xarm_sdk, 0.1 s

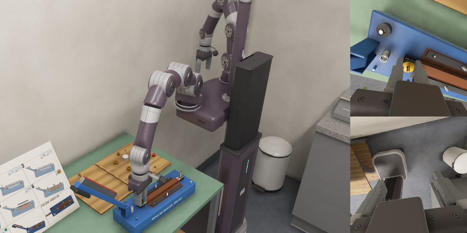R 303 -278 253, 0 0 -100, 0 -100 0, 94. L -63 633 91, 0 -1 -100, 15 -99 1, 22. Base. Camera -810 1409 1127, 52 -68 -51, -77 -63 5
right.set_servo_cartesian([303.0, -278.2, 252.8, 180.0, 0.0, 0.0])
right.set_gripper_position(850)
left.set_servo_cartesian([-63.2, 633.3, 91.3, 179.7, 0.3, 8.8])
left.set_gripper_position(202)
base.move(0.0, 0.0, 0.0)

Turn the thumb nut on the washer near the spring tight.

right.set_servo_cartesian([302.8, -278.2, 252.8, 180.0, 0.1, 0.0])
left.set_servo_cartesian([-63.2, 632.9, 91.2, 179.6, 0.3, -0.2])
left.set_gripper_position(149)
base.move(0.1, 0.0, 0.0)
